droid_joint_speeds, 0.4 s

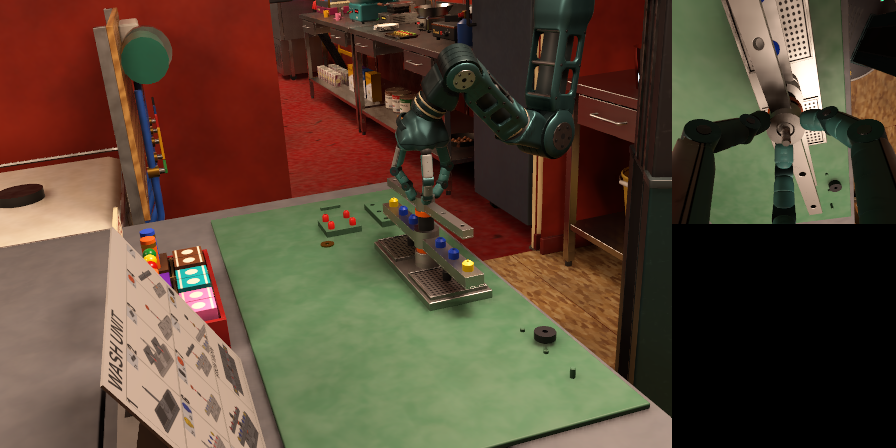R joints -46 2 131 -36 -108 -138, 331 171 1050, 0 1 -100, -97 26 0, 28, tips 0 -23 152, 22 13 152, -16 9 151. Torso joints 830. Base. Camera 184 1394 1487, 24 -90 -37, -97 -22 -9

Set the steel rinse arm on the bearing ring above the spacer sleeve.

[0.00, 0.00, -0.01, 0.00, 0.01, 0.01, 0.77, -0.003, -0.057, 0.024, 0.077, 0.045, 0.044, -0.069, 0.022, 0.033, 0.000, 0.000, 0.000, 0.000]
